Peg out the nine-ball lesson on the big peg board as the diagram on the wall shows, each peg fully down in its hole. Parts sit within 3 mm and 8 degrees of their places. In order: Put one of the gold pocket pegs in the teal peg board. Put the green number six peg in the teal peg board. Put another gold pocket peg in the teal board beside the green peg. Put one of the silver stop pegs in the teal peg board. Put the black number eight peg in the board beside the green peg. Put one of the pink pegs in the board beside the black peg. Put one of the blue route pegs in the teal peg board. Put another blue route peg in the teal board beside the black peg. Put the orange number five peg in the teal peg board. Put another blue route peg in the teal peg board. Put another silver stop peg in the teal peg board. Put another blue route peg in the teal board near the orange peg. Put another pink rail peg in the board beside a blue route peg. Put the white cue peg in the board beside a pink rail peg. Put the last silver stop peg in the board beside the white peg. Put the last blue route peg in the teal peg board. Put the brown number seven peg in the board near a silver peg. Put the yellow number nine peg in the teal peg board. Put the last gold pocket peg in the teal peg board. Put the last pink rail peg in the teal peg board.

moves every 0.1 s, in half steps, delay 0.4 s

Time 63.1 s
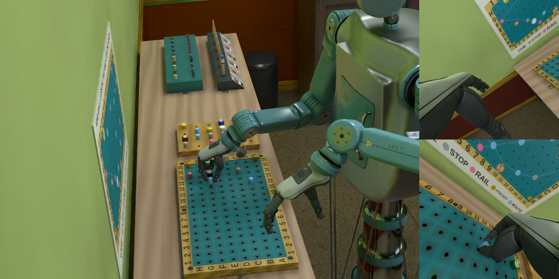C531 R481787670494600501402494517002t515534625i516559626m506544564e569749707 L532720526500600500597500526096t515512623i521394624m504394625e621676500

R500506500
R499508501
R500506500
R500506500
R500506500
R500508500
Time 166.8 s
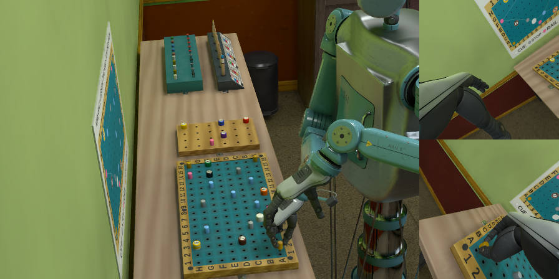C531 R528786587494600497409494458003t515533624i516558625m507545564e562746672 L532720526500600500597500526096t515512623i521394624m504394625e621677500

hold
R501502501
R501504501e490496502
R501506501e485494502
R499508501e485494502
R500508500e487496502
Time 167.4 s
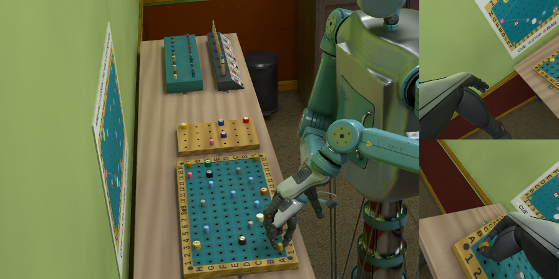C531 R528787587494600497410494458003t515533624i516558625m507545564e562746672 L532720526500600500597500526096t515512623i521394624m504394625e621677500

R500506500e486496501
R500508500e486496501
R500510500e489496500
R500510500e492496500
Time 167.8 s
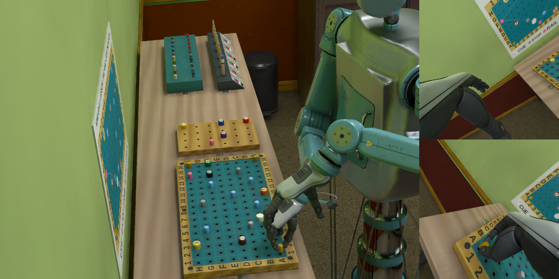C531 R529788587494600497410494458003t515533624i516558625m507545564e559745673 L532720526500600500597500526096t515512623i521394624m504394625e621676500

hold
hold
R500502500t501507498i501494498
R500504500t500503499i500497499
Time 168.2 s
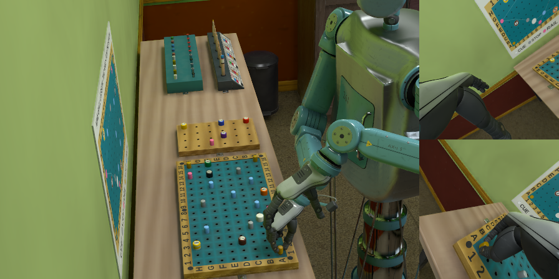C531 R529790587494600497410494458003t515533624i516558625m507545564e557744673 L532720526500600500597500526096t515512623i521394624m504394625e621677500

R500506500t500499500i500501500e489496500
hold
R499500501t500498500i500501500
R500490500t500498500i500502500
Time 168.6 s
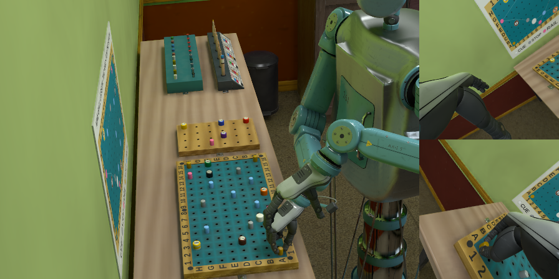C531 R529791587494600497410494458003t515533624i516559625m507545564e557744673 L532720526500600500597500526096t515512623i521394624m504394625e621677500

R500480500t500496500i499503500e484492499
R497468506t500495500i499507500m500498503e480490504
R495464514m500498504e483494512
R489468536t500498500m500498505e484500532
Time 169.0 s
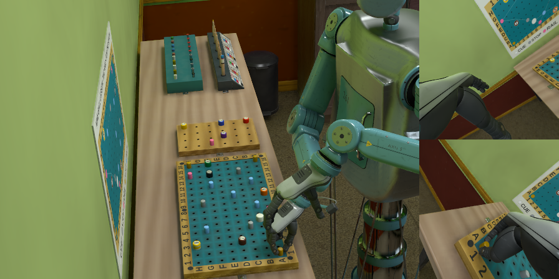C531 R529791587494600497410494458006t515531624i516560626m507545564e555743673 L532720526500600500597500526096t515512623i521394624m504394625e621677500

R481478559i500501500m499500507e484504553
R473490582500502500500e482504576
R469498595m500501504e488504590
R467500600501502499500e498502596
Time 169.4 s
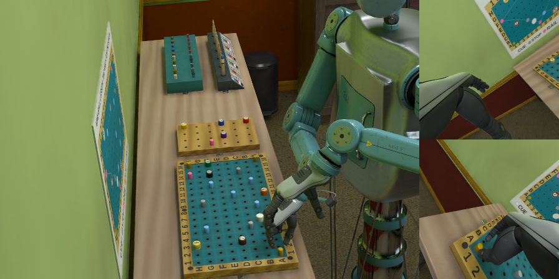C531 R528784589494600497410494458013t515526624i515567625m507543567e551742676 L532720526500600500597500526096t515512623i521394624m504394625e621676500

R467500603e501494599
R467502603500502500500e498486599
R465502602e498478599
R467502603501502501500e499470598
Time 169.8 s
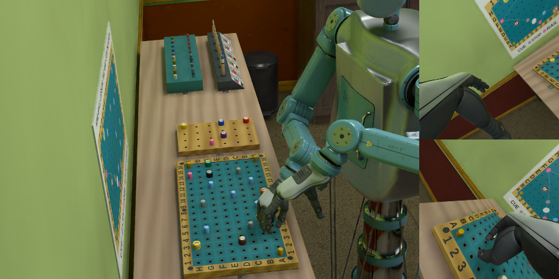C531 R522782607494600497409494459014t515526624i515567626m506543573e549743694 L532720526500600500597500526096t515512623i521394624m504394625e621677500

R467500603e501462596
R467500603500502500500e503456593
R465500602e506448590
R465502602500504500500
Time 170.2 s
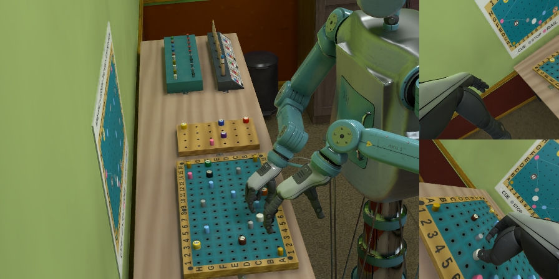C531 R515782628494600497409494460014t515526624i515567626m507543574e549738716 L532720526500600500597500526096t515512623i521394624m504394625e621677500

R467502603
R467502603
R465500602501502499500
R467500603
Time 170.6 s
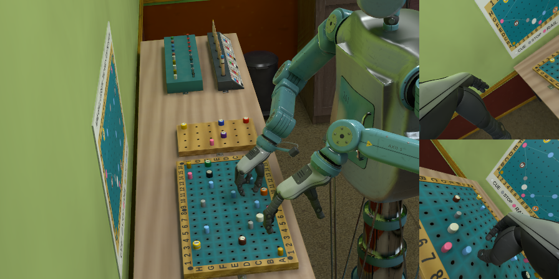C531 R509782650494600497408493461014t515526624i515567626m507543574e551728735 L532719526500600500597500526096t515512623i521394624m504394625e621677500

R467500603500502500500
R467502603
R465502602500502500500
R465500602
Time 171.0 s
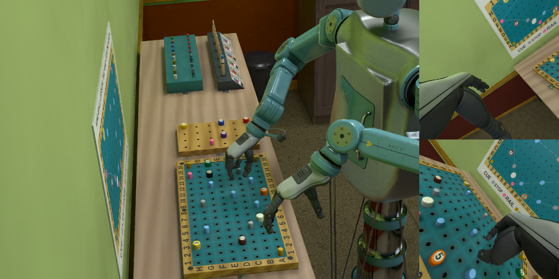C531 R502783672494600498407494463014t515526624i515567626m507543574e554714750 L532720526500600500597500526096t515512623i521394624m504394625e621677500

R467500603500502500500
R467500603
R467502603500502500500
R467500603
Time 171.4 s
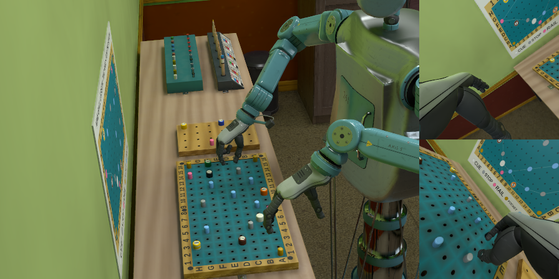C531 R495783694494600498407494463014t515526624i515567626m507543574e557701758 L532720526500600500597500526096t515512623i521394624m504394625e621677500

R467502600500502500500
R471506587
R476510570
R483512550
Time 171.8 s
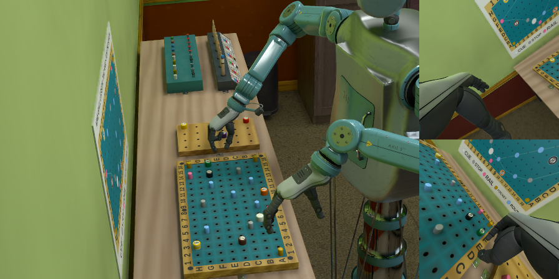C531 R488783716495600497407494465014t515526624i515567626m507543574e559692761 L532720526500600500597500526096t515512623i521394624m504394625e621677500

R490514532
R493510516
R497504506500500500500
hold
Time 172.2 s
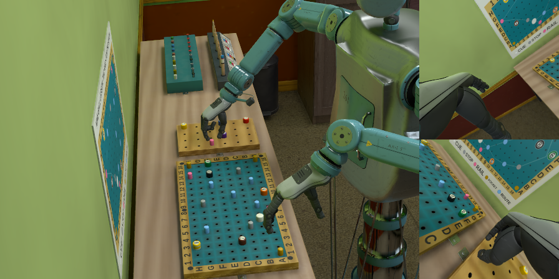C531 R483784733494600497406494465014t515526624i515567626m507543574e557690761 L532720526500600500597500526096t515512623i521394624m504394625e621677500

hold
hold
R500514500t500505500i500494500
R499526499
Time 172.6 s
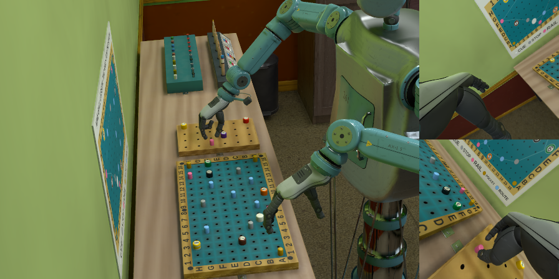C531 R482786736494600497406494465014t515526624i515567626m507543574e556690760 L532720526500600500597500526096t515512623i521394624m504394625e621677500

R500526500t500505500i500494500e487512491
R500518500t500505500i501494500
R499508501t500505500i501494500
Rt500502500i501494500
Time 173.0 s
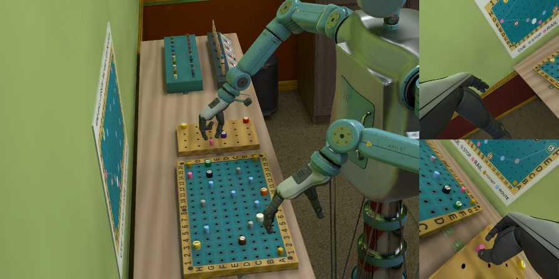C531 R482789736494600498406494465009t515529624i515563626m507543574e556692760 L532720526500600500597500526096t515512623i521394624m504394625e621677500

Rt500503499i500495498
R501500499t501507498i501492497m500500497
R501490499t501508497
R501476499t501510498i501492498m500500497
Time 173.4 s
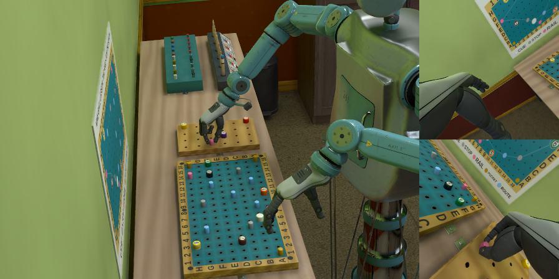C531 R482791736494600498406493465003t515533625i516559627m507543574e554693759 L532720526500600500597500526096t515512623i521394624m504394625e621676500

R500462494m500500497
R501456487t501509498m500500497
R502464466
R504474443m500500497
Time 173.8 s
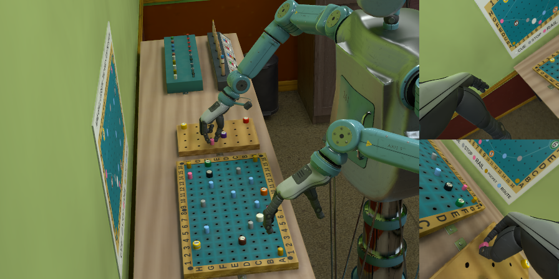C531 R482789735494600497406494465003t515533624i516558626m507543571e555691759 L532720526500600500597500526096t515512623i521394624m504394625e621676500

R504484419
R505494398m500500497
R504500387
R506500385
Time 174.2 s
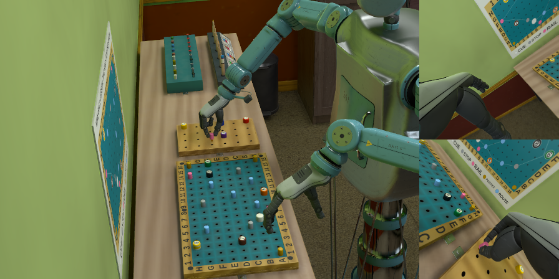C531 R482781729494600498406494465002t515533625i516558626m507544568e557688761 L532719526500600500597500526096t515512623i521394624m504394625e621676500

R506500385m500501498
R507500387e468552464
R506500385e463554457
R506500385e463558449
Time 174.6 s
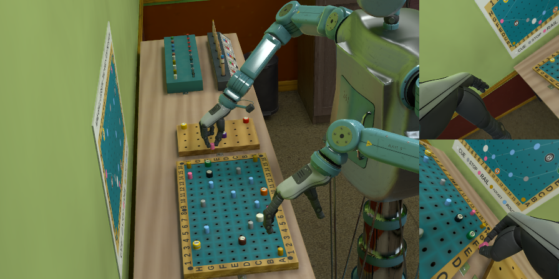C531 R483780706494600498406494465003t515533625i516558626m507544565e554696758 L532720526500600500597500526096t515512623i521394624m504394625e621676500

R507500387e465560440
R509500385e466558433
R509500385e466556425
R506500385e466554419
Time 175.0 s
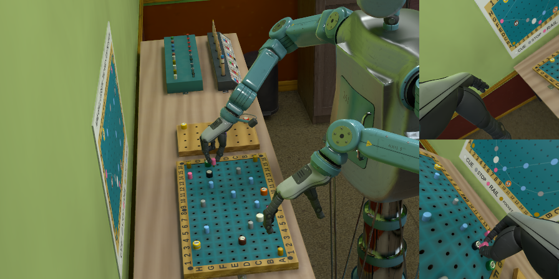C531 R484780682494600498406494466003t515533625i516558626m507545564e547708749 L532720526500600500597500526096t515512623i521394624m504394625e621677500

R506500385e467548412
R507500387e471542408
R507500387e475536403
R507500387e478530397
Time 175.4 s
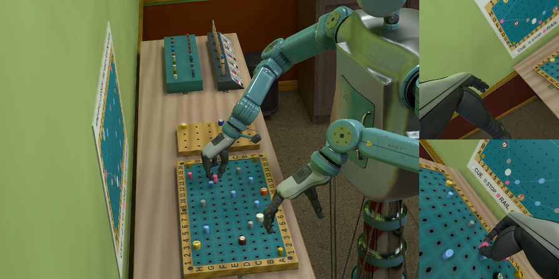C531 R485780658494600498406494465003t515533625i516558626m507545564e540720734 L532720526500600500597500526096t515512623i521394624m504394625e621676500

R506500385e482524396
R506500385e486518392
R507500387e492510391
R507500387e496502390
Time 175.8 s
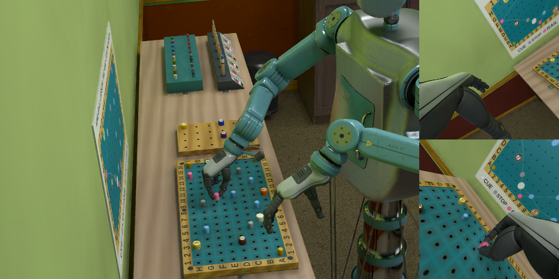C531 R487780634494600498406494465003t515533625i516558626m507545564e534727714 L532719526500600500597500526096t515512623i521394624m504394625e621676500

R507500387e502496387
R507500387e507490387
R505502401e512486396
R505510418e511480415
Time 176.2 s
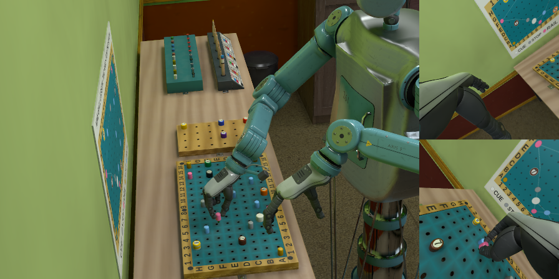C531 R488780610494600498406494465003t515533625i516558626m507545564e532730691 L532719526500600500597500526096t515512623i521394624m504394625e621676500

R504518443e505476439
R503522465e501478457
R499522483e501486476
R500520492500500500500e499492486
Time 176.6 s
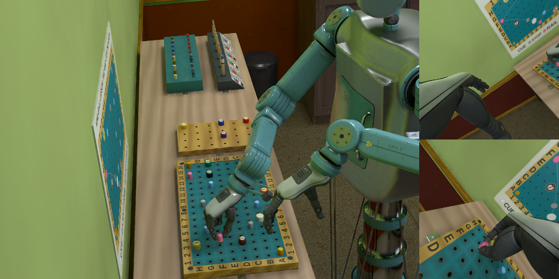C531 R489782589494600498406494465003t515533625i516558626m507545564e534727669 L532720526500600500597500526096t515512623i521394624m504394625e621677500

R500514497e498496493
hold
hold
hold
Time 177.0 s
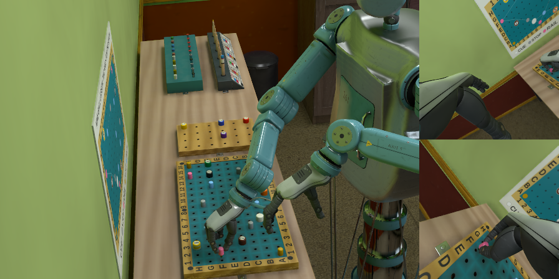C531 R489786583494600498406494466003t515533625i516558626m507545564e534723662 L532720526500600500597500526096t515512623i521394624m504394625e621677500

R500502500
R500506500
R500508500e496492499
R500506500e494490497
R499506501e497494497
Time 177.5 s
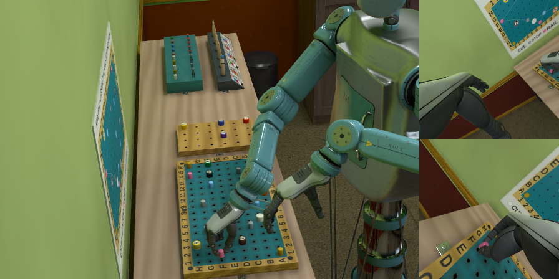C531 R489787583494600498406494465003t515533625i516558626m507545564e534723662 L532719526500600500597500526096t515512623i521394624m504394625e621677500

R500508500e500500497
R500510500e503502497
R500510500
R500508500
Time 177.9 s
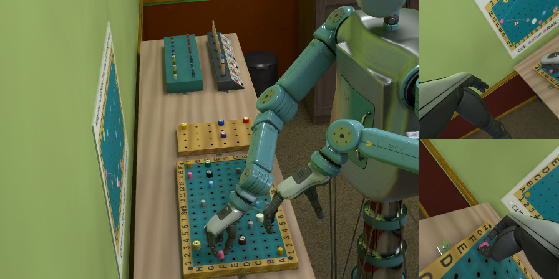C531 R489788583494600498406494465003t515533625i516558626m507545564e533722661 L532719526500600500597500526096t515512623i521394624m504394625e621676500

hold
hold
hold
R500504500t501504499i501495499
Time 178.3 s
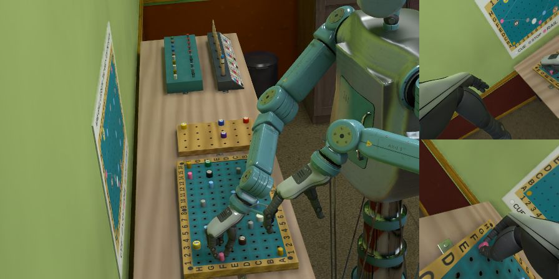C531 R489790583494600498406494465003t515533625i516558626m507545564e534722661 L532719526500600500597500526096t515512623i521394624m504394625e621677500

R500506500t500501500i500499500
Rt500499500i500501500
R499502501t500499500i500502500
R499490501t500498500i500503500
R500476500t500498500i499503500
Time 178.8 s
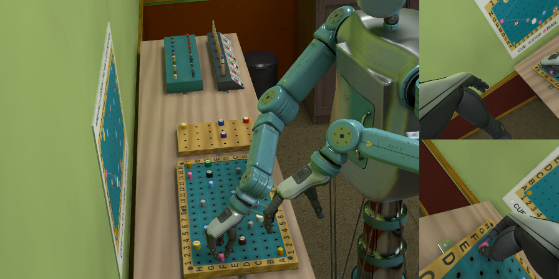C531 R489791583494600498406494465004t515533625i516558626m507545564e534722661 L532719526500600500597500526096t515512623i521394624m504394625e621677500

R501454501t500493499i499508499m500499503e477484516
R509436505t500489499i499512499m500500504e463470525
R516418515t500492499i500510499m500499504e459468535
R529412524t500496500m499500507e463474542
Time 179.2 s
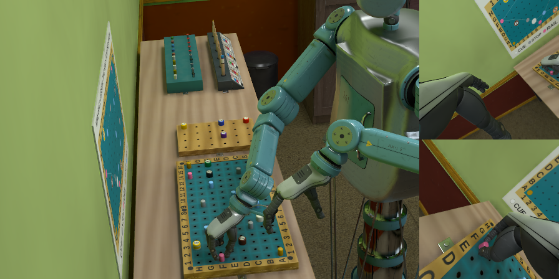C531 R489789583494600498406494466007t515531625i516561626m507545564e533722662 L532720526500600500597500526096t515512623i521394624m504394625e621677500

R542414534i500501500e469482548
R550422541m500500505e476486546
R550438541m500500502e483490539
R545456537m500500502
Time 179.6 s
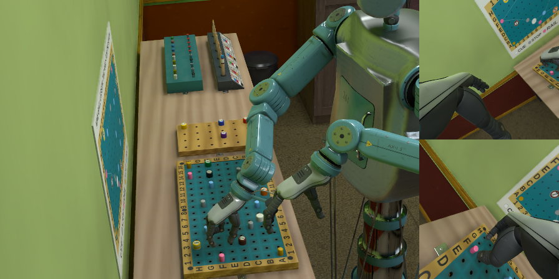C531 R491775585494600498406493465021t515521624i515572625m507544568e526716669 L532719526500600500597500526096t515512623i521394624m504394625e621677500

R532474527m500500501
R520484516
R512494508
hold
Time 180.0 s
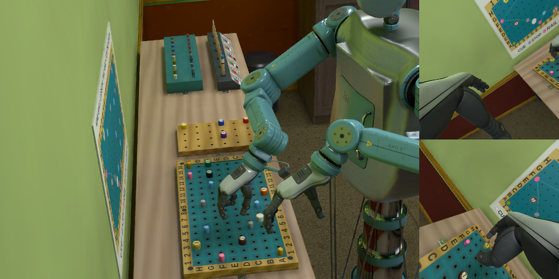C531 R501760593494600497406493465022t515521624i515573625m506543573e522714678 L532719526500600500597500526096t515512623i521394624m504394625e621677500

hold
hold
hold
hold
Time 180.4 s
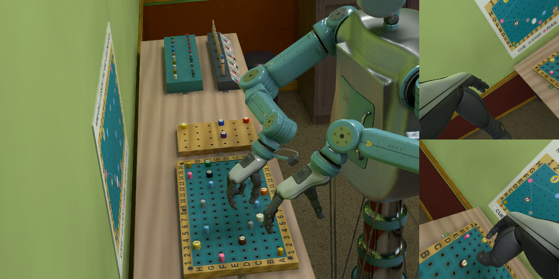C531 R505757597494600498406494465022t515521624i515573625m506543574e521714679 L532720526500600500597500526096t515512623i521394624m504394625e621677500

hold
hold
hold
hold
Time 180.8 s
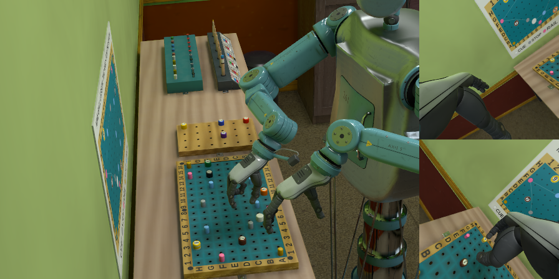C531 R505757597494600498406494465022t515521624i515573625m506543574e521714679 L532720526500600500597500526096t515512623i521394624m504394625e621677500

hold
hold
hold
hold
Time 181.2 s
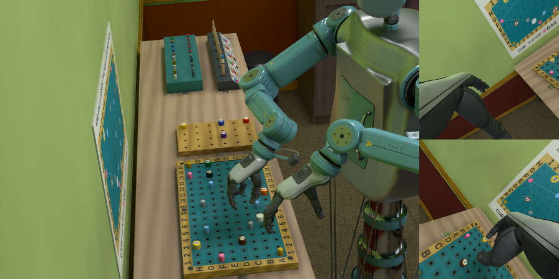C531 R505757597494600498406494465022t515521624i515573625m506543574e521714679 L532720526500600500597500526096t515512623i521394624m504394625e621677500

done
